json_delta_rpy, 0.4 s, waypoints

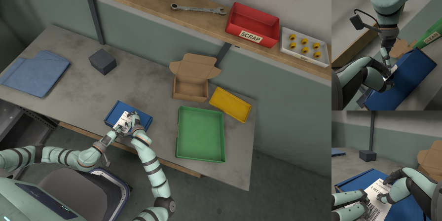R 503 7 934, -3 60 -80, 96 25 16, 36, tips 13 19 105, 18 58 105, 3 76 109. L 432 7 918, 67 -3 -74, -74 3 -67, 16, tips 12 -26 104, 17 -54 105, 3 -56 106. Base. Camera 277 -215 1757, 42 9 -90, 49 -86 15

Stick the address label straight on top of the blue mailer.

{"right": {"position": {"x": 0.7, "y": 1.2, "z": -6.1}, "rotation": {"roll": -0.1, "pitch": 0.8, "yaw": 0.3}, "grip": 0.26, "thumb": {"thumb_x": -2.3, "thumb_y": -5.3, "thumb_z": 0.5}, "index": {"index_x": 0.0, "index_y": 0.6, "index_z": 0.0}, "middle": {"middle_x": 1.3, "middle_y": -35.8, "middle_z": -11.0}}, "left": {"position": {"x": 1.7, "y": 1.0, "z": 2.1}, "rotation": {"roll": 0.0, "pitch": -2.6, "yaw": 2.3}, "grip": 0.08, "thumb": {"thumb_x": 0.1, "thumb_y": -0.7, "thumb_z": 0.0}, "index": {"index_x": -1.0, "index_y": 7.4, "index_z": -1.8}, "middle": {"middle_x": -0.1, "middle_y": 13.0, "middle_z": -1.6}}, "base": {"forward": -0.2, "left": 0.0, "turn_left": 0.0}}
